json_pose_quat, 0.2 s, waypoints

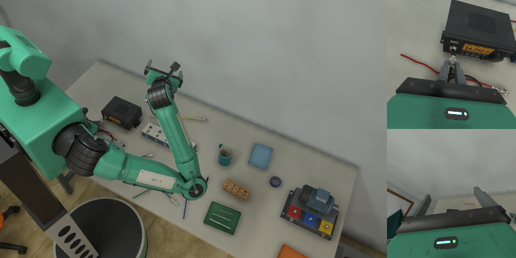R 494 -182 1518, 71 63 -31, 54 -77 -34, 110. L 380 291 857, 72 19 -67, 26 -97 1, 16. Base. Camera -119 -868 2388, 45 39 -81, 68 -74 2
{"right": {"position": [0.494, -0.182, 1.518], "rotation": [0.306, -0.797, -0.147, -0.500], "gripper": 0.110}, "left": {"position": [0.380, 0.291, 0.857], "rotation": [0.050, -0.905, -0.122, -0.405], "gripper": 0.016}, "base": [0.000, 0.000, 0.000]}

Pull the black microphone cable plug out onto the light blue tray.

{"right": {"position": [0.495, -0.182, 1.518]}, "left": {"position": [0.379, 0.290, 0.891], "rotation": [0.050, -0.905, -0.122, -0.404], "gripper": 0.000}}
